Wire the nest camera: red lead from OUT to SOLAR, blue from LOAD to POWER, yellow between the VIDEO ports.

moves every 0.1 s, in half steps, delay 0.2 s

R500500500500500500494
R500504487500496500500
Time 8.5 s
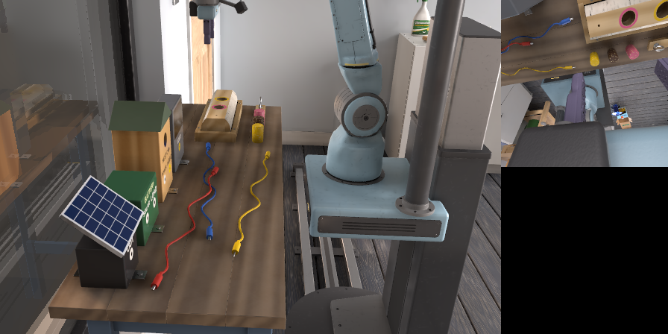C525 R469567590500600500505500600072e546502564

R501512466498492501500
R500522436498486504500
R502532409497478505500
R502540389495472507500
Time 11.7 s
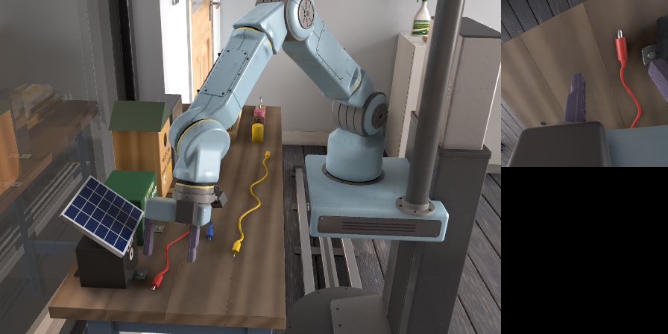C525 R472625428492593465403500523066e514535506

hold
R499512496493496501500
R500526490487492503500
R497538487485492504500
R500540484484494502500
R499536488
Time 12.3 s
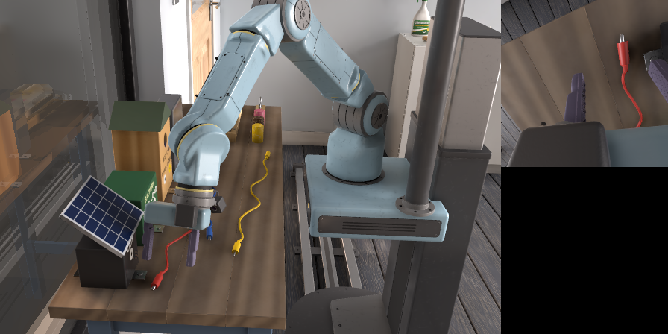C525 R472628428492592461402500521066e511536507

R498526494497498500500
R499514496
hold
hold
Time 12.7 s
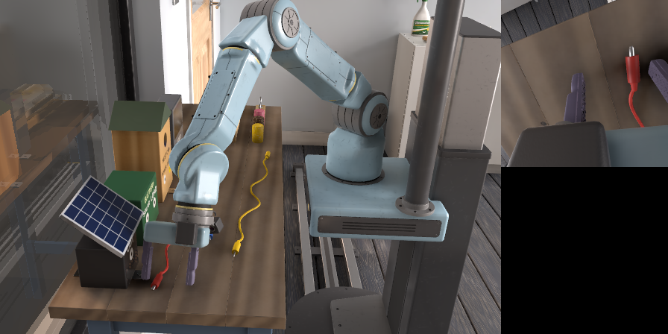C525 R472635425492588454402500517066e507541507

hold
R500502500500500500460
R500502500500500500460
R500502500500500500460
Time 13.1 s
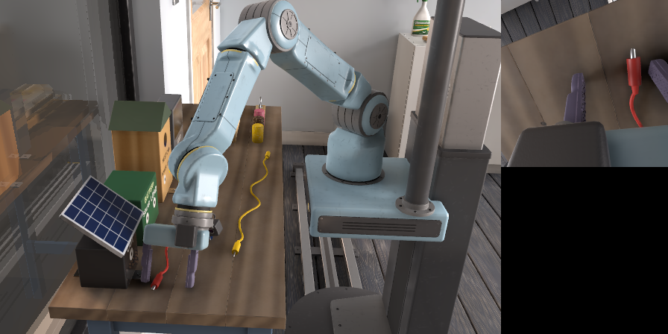C525 R471636425492588454401500517066e506542507

R500502500500500500460
R500502500500500500461
hold
hold
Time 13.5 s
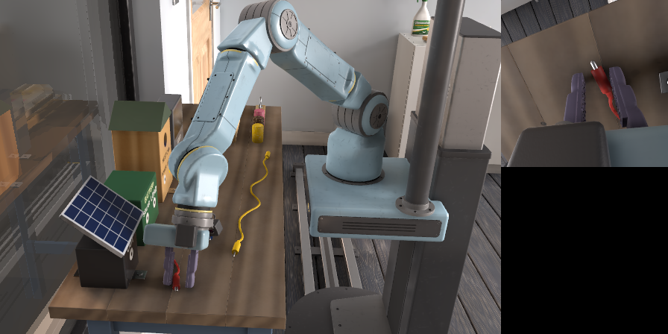C525 R471636425492588454401500517026e506542507

hold
hold
hold
hold
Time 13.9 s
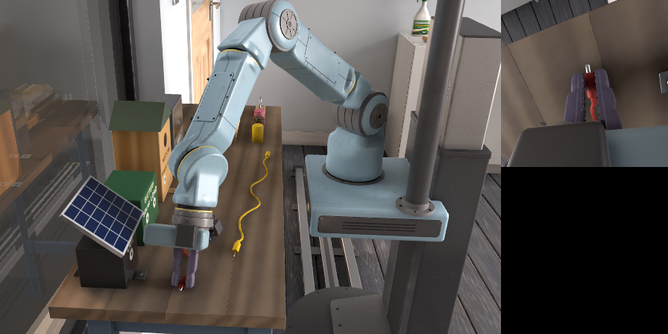C525 R471636425492588454401500517011e506541507

hold
R503478500500504500500
R506458501500512500500
R503458500500530500500
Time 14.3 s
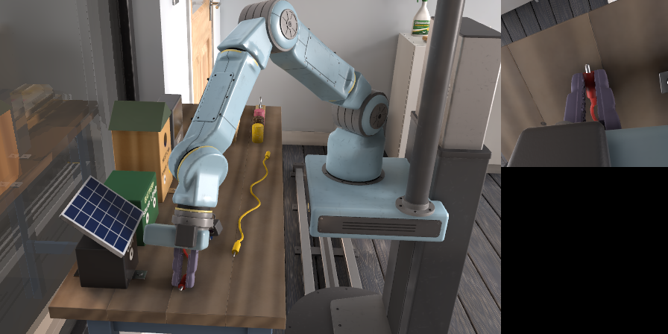C525 R471635425492588454402501518011e506542507

R494474502500548500500
R487484503500558500500
R481488505501560502500
R477492506501560502500
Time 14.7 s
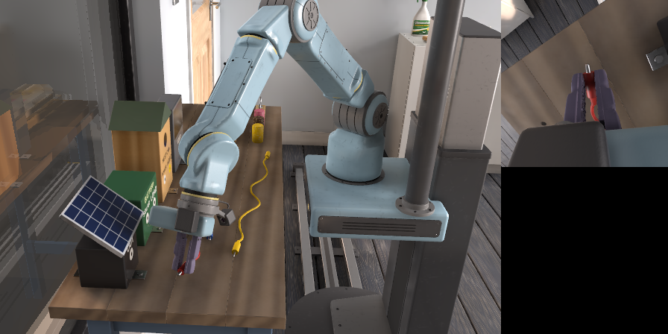C525 R471628425481588457409501542011e516535504

R475492507498560501500
R475494507498562501500
R475498507500562500500
R477500506501560502500
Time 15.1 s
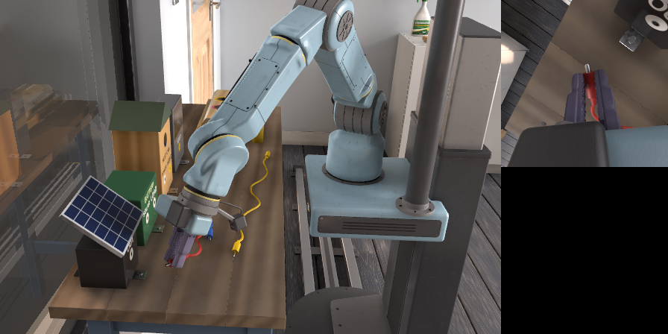C525 R466626427464588470437501578011e530535494

R476502509501562502500
R482504506500558500500
R483504508500552500500
R487504506500540500500
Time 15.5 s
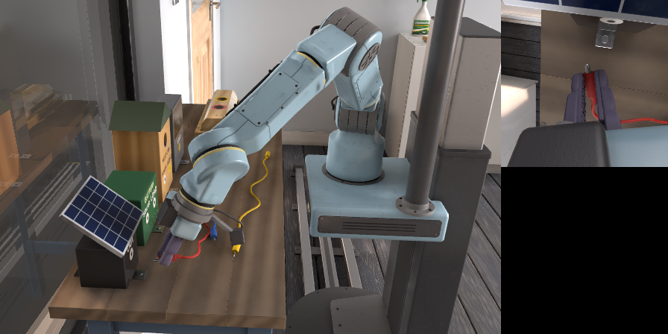C525 R461626429454588489478500597011e541543483

R491502502500526500500
R494502502500514500500
hold
hold
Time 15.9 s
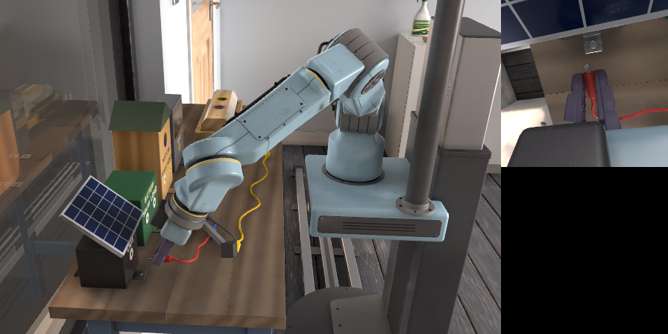C525 R459627430453588502504500600011e543551477

hold
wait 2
R504498518e511492501
R507498535e516478508
R509496541502500499500
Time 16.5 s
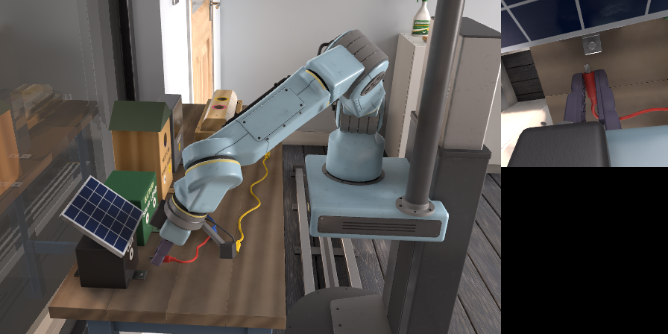C525 R459627430452588502504500600011e543552476

R505496539
R503498523
hold
hold
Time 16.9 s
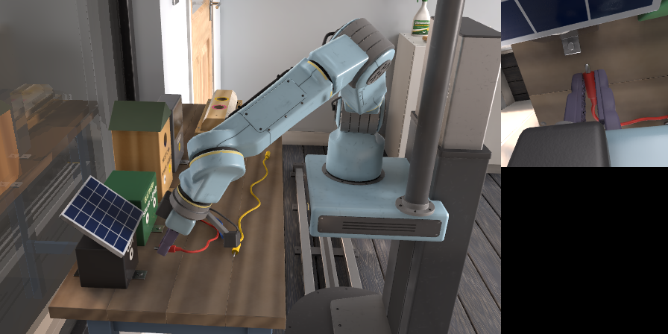C525 R460626437453588502504500600011e546547479

hold
R516508488
R531516475
R539526472
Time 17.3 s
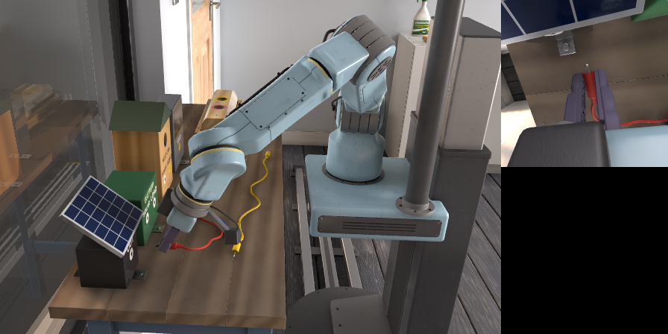C525 R460626438453588503504499600011e546546479

R531534478498500501500
R519536485
R508532494
R502518499
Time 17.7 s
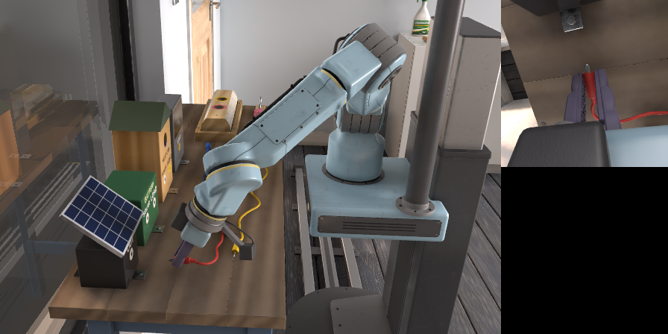C525 R467631433453588502504500600011e551549476

hold
hold
R500500500500500500510
R500500500500500500506
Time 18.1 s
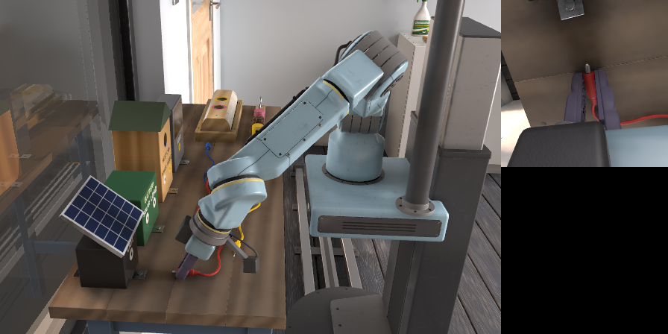C525 R468636432453588502504500600011e551552474

hold
hold
hold
R506500498
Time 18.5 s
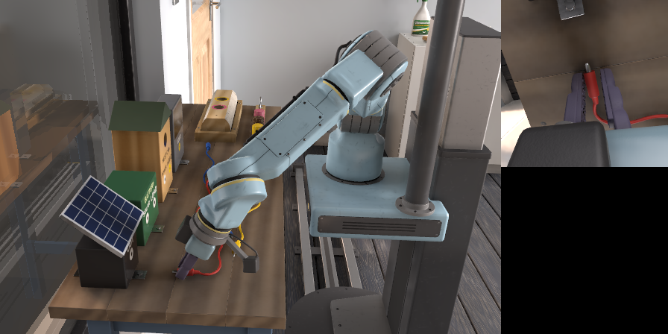C525 R468636432453588502504500600017e551551474

R512500496
R510500497
hold
R500500500
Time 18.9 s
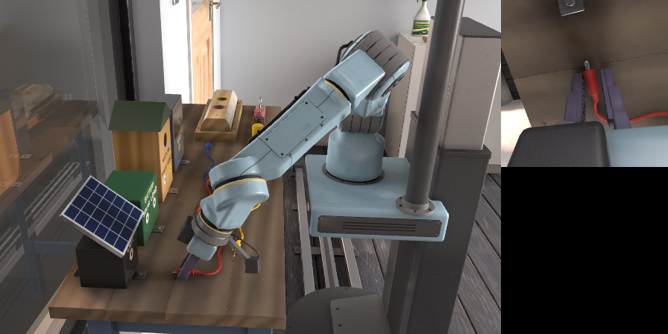C525 R469636432453588502504500600017e552551474

hold
hold
R500500500500500500483
hold
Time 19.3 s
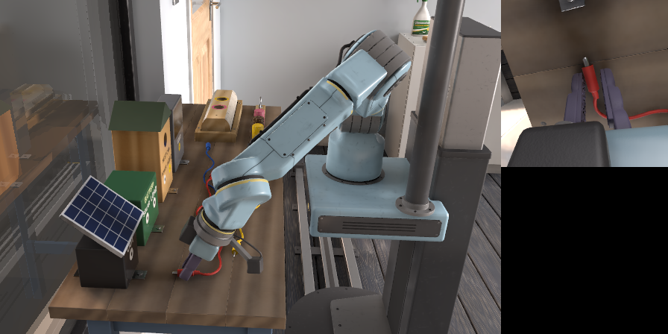C525 R470636432453588502504500600017e552551474

hold
hold
hold
hold
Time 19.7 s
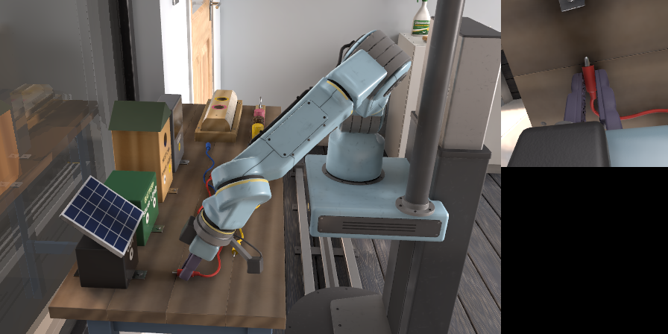C525 R470636432453588502504500600011e552551474

hold
hold
R499482498
R495464497
R479454489
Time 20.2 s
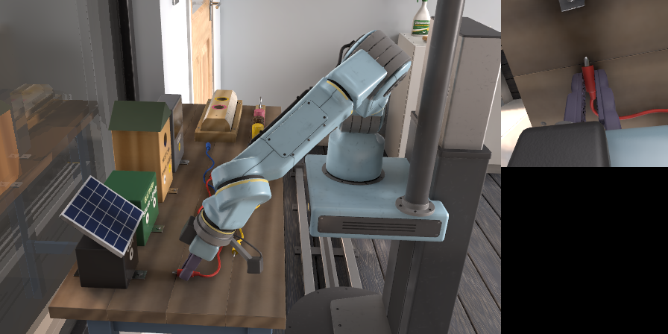C525 R470636432453588502504500600011e552551474

R460458481
R455474482
R464496487
R479504493500500500500
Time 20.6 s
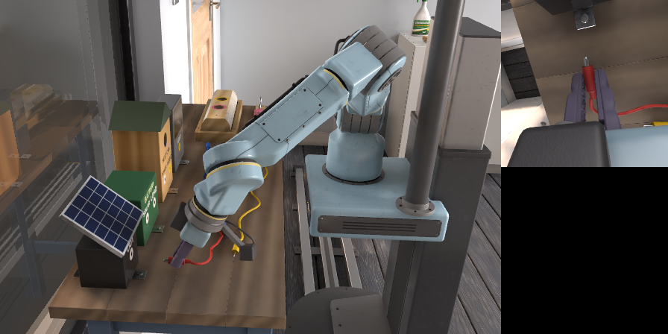C525 R465627429453588502504500600011e549550476

hold
R500498500
hold
R498500501
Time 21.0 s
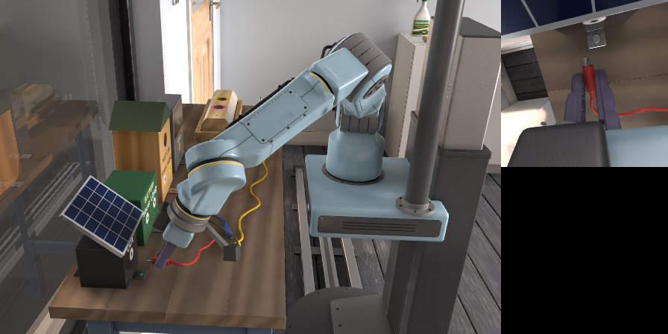C525 R460627428453588502504500600011e545553475

R491498507
R481496515
R478496517
R478498515
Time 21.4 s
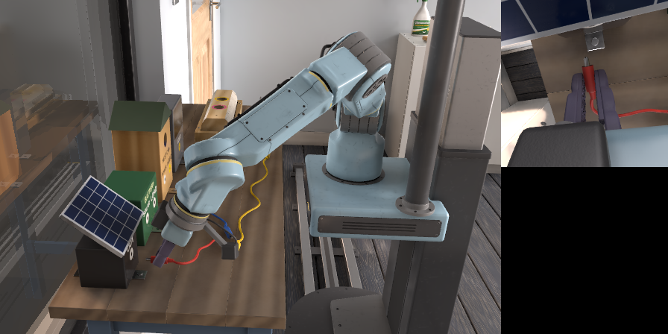C525 R459626429453588502504500600011e544552475

R480500510
R482500504
R487500500
R487500500
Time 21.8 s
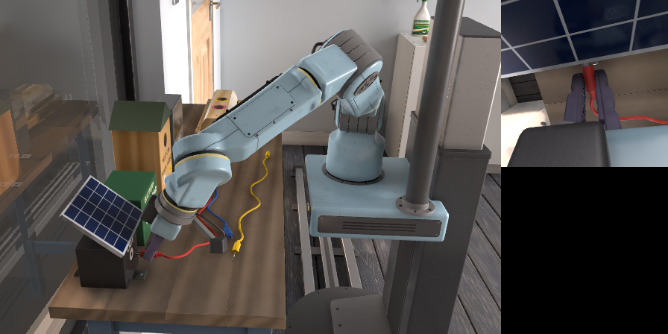C525 R454626432453588502504500600011e541552477

R488500501
R487500500
R486500501
R483500501500500503500
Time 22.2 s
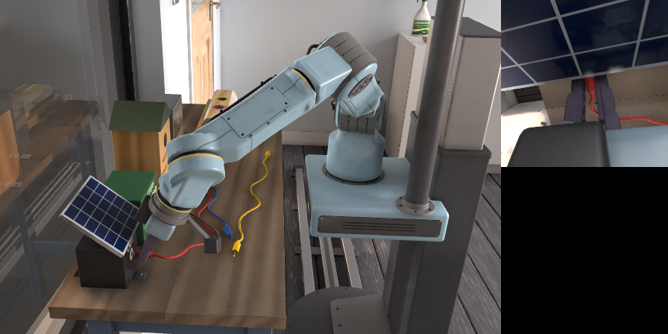C525 R452626432453588502505500600011e538553477

R480500500
R478500502501498504500
hold
hold
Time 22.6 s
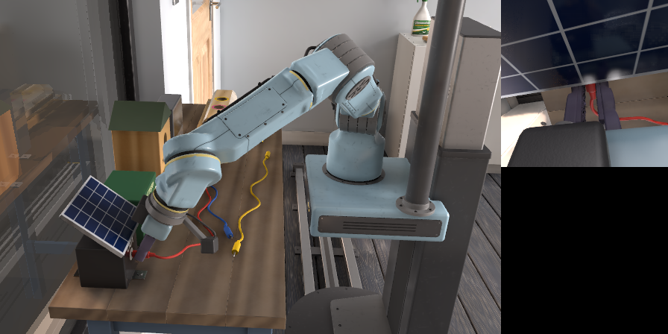C525 R451626432453588503505500600011e537554477

hold
R492500499
R497500500498500501500
R500498500
R502498499500500500500
hold
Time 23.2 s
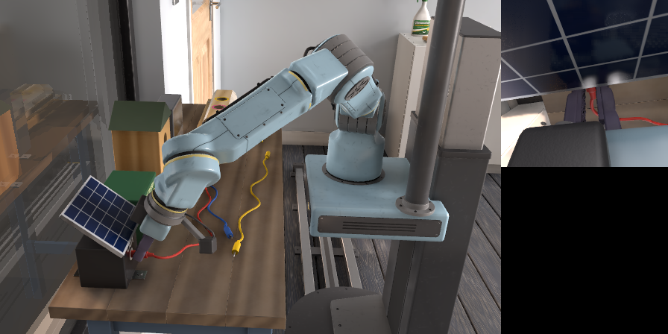C525 R451626432453588502505500600011e537554477

hold
R502500499500498500510
hold
hold
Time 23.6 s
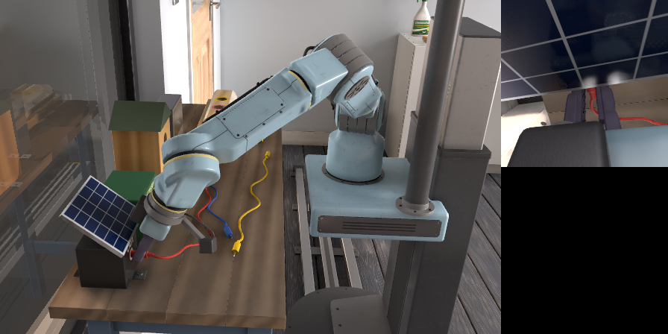C525 R451626432453588502505500600011e537554477

hold
hold
hold
R511484501500502500500
R523466507500506500500
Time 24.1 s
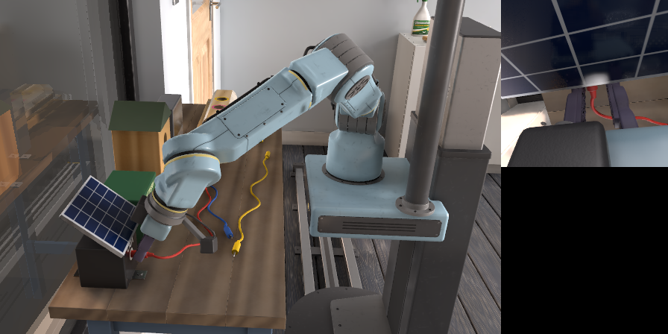C525 R451626431453588502504500600021e537554477

R541458536499516498500
R549462568499530498500
R540476593498544497500
R526492607498552497500
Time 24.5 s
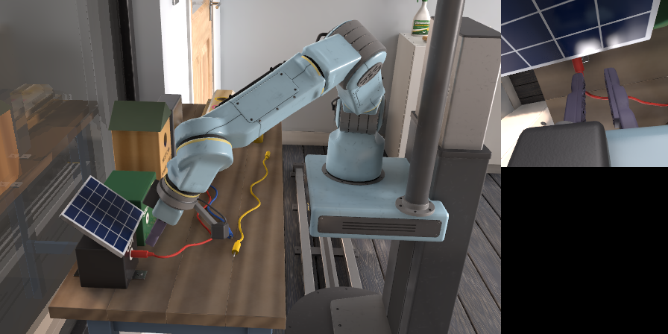C525 R457619437454589506513500599021e542548479

R515504613498556497500e527482509
R514504611498558497500e519488505
R513506610496558495500e511488507
R511506608496556495500
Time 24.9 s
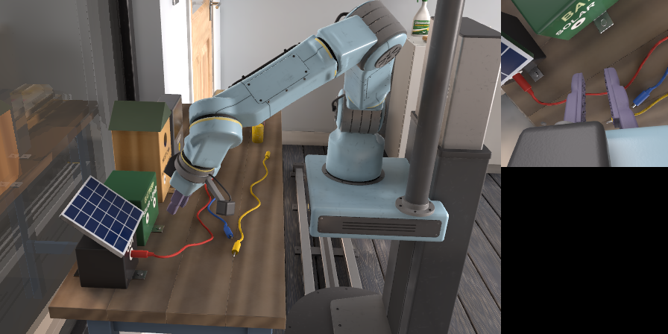C525 R463617459460590520549502587021e551540482

R513506607498556497500
R514506608498556497500
R514506611498556497500
R513506607496554495500
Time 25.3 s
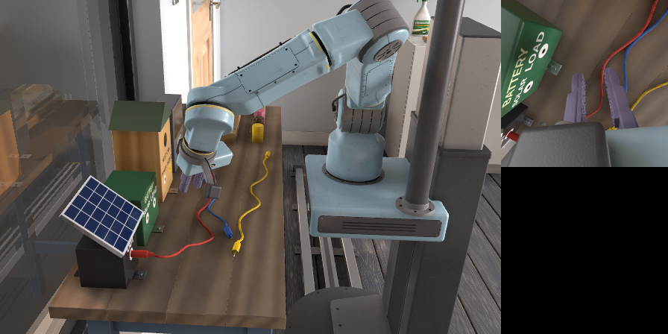C525 R466618483473591531581503559021e552537484

R515510603496554495500
R515514603498556497500
R514518598498552497500
R511522588498546497500
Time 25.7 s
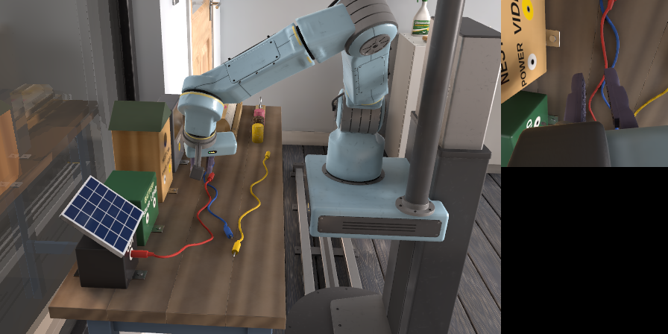C525 R469620506490593536598502522021e548535487

R508520565498534497500
R505516542499522498500
R503508520500512500500
hold
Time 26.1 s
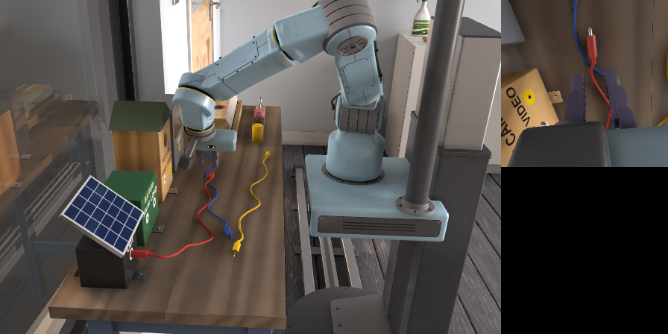C525 R471624523503593535600500491021e540536489

R500500500
hold
R501502502502500499500
R502512506506500498500
R501522512513500497500
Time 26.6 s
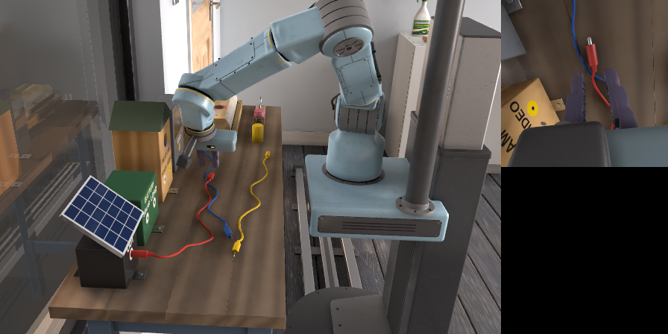C525 R471625525504593535599500488021e539536489

R501532514516502498500
R502536516516502498500
R503534513
R502526509
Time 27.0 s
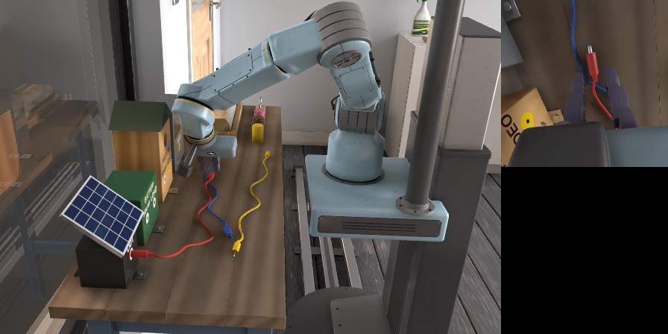C525 R472629527506590543599500487021e537542485

hold
hold
R500502500
hold
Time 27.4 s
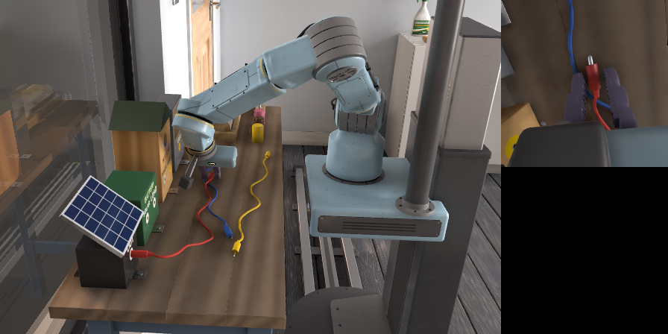C525 R472634529507588546599500486021e535546482

hold
R500502500502500499479
hold
hold
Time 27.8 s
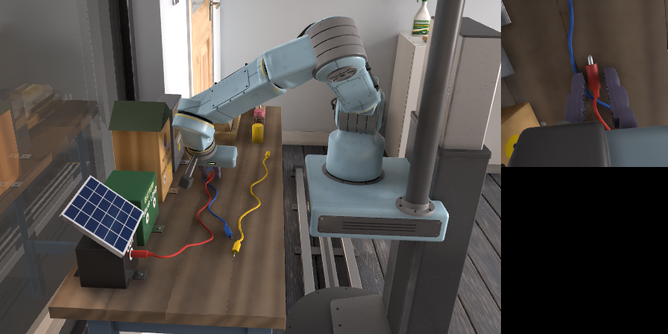C525 R472634529507588546599500486021e535547482

hold
hold
hold
hold
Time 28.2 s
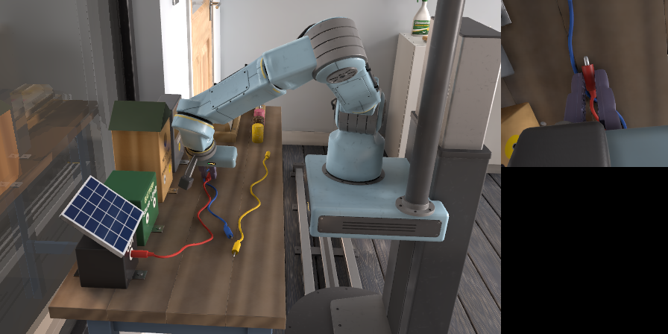C525 R472634529507588547599499486011e535547482

hold
R500484500
R499462493498494501500
R495446468498478501500
R491442443501462502500e554470503
R490454432503452500500
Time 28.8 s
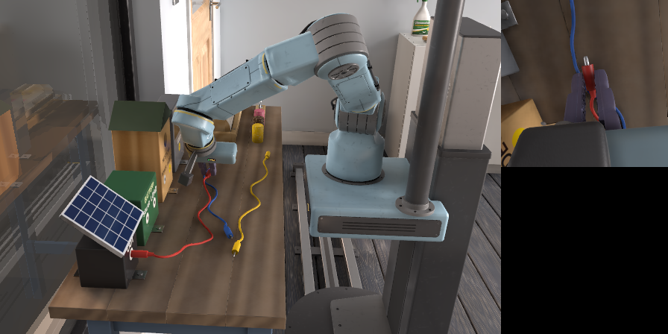C525 R472631528506588547599499488011e537544483

R490472432501448502500
R490486436500446500500
R492494438500444500500
R493498439501446502500
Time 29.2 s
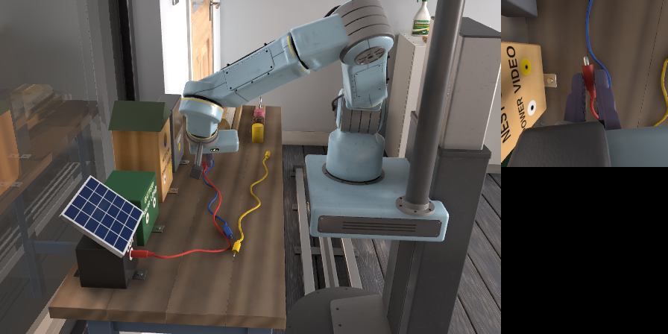C525 R470621515490588546598500521011e548538484

R494500438500444503500
R493500439498446501500
R493500439500444500500
R493500437500444500500
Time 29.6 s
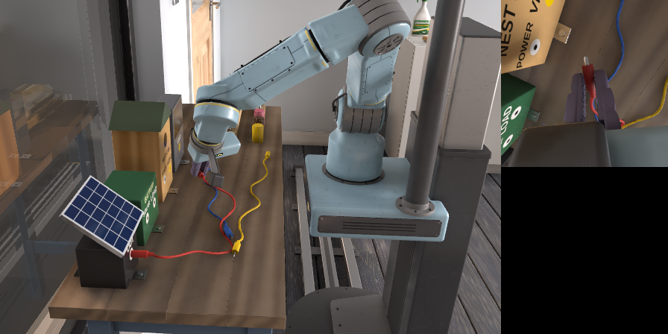C525 R468620501472588539581500559011e554534486

R495502435498446501500
R491506433498446501500
R490510429501446502500
R487516426501450502500
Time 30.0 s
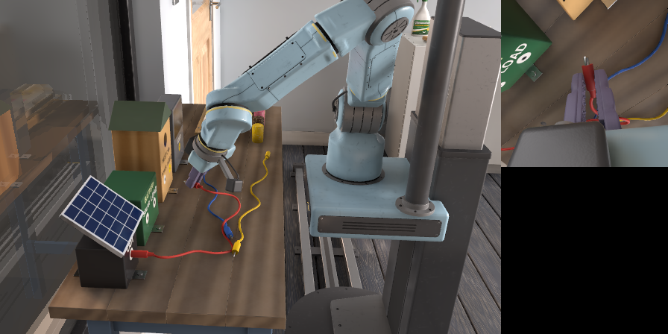C525 R467620488458588524550500586011e555530490

R487520432498456501500
R487520444498464501500
R490516462500476500500
R495510478
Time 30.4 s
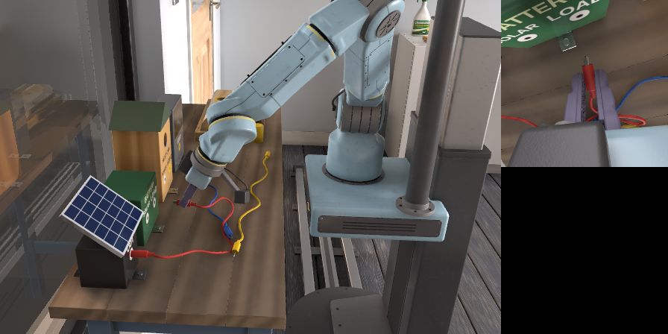C525 R464624472452587507515500599011e550529492

hold
hold
hold
hold
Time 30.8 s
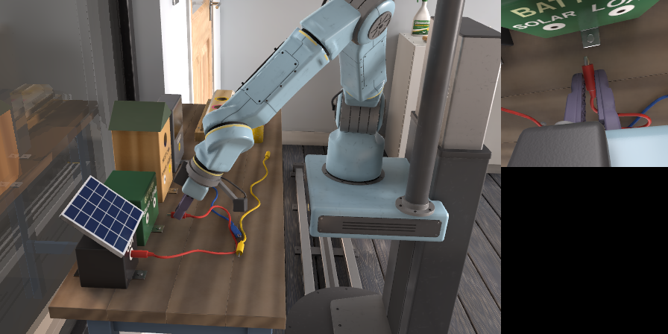C525 R463626467451587502504500600011e547530492

hold
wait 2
R490496487
R477494475
R472494471
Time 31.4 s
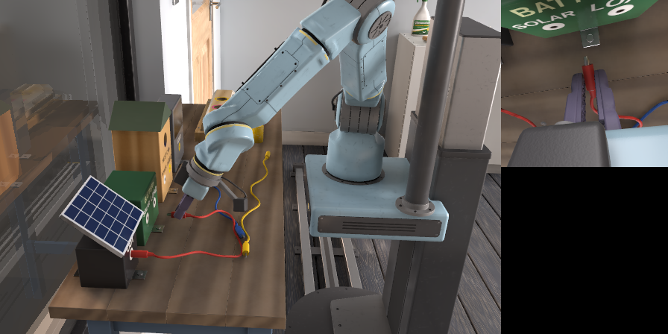C525 R463626467451587502504500600011e547530492

R473494478
R477496487
R481500495
R484500500
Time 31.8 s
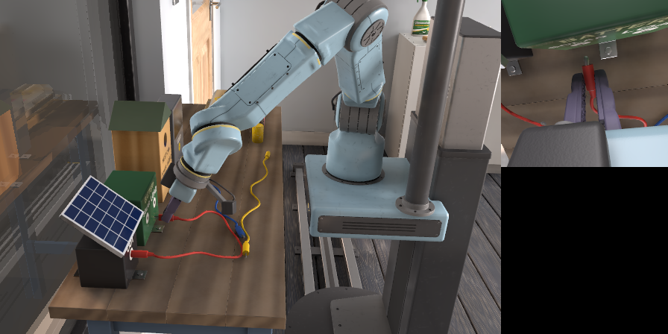C525 R457625462452587502504500600011e544533490

R488500501
R488500501
R488500501
R486500501
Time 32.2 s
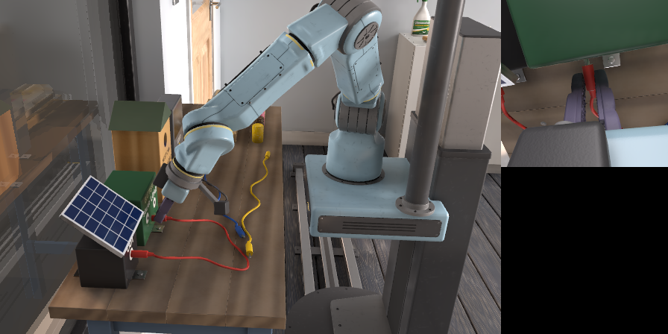C525 R454625461452588502504500600011e541534490

R483500501
R480500500500498503500
R478500502
hold
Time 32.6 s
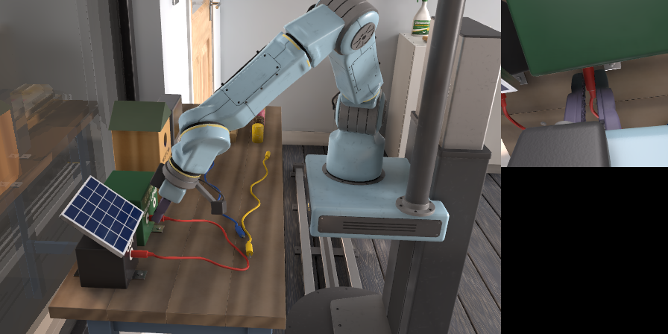C525 R453625461453588502505500600011e540535490

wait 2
R491498502
R497498500
R500500500
R503500500500500500500
